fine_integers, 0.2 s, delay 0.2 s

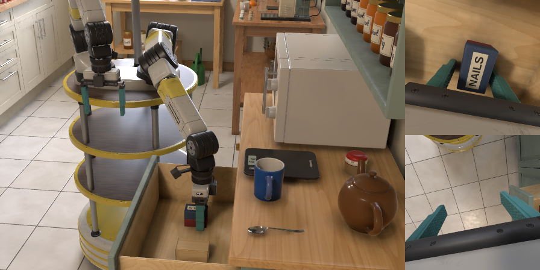R 512 38 276, 0 0 -100, 0 100 0, 110. L 728 392 16, 0 0 -100, -100 1 0, 66. Camera 1997 529 916, -90 -10 -43, -11 99 1
51165,3793,27614,-1,-31397,28,11000,72815,39232,1639,22134,-22286,-38,6646

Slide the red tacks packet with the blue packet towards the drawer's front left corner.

51164,3784,27617,-1,-31406,15,11000,72776,39171,1612,22124,-22275,96,4146
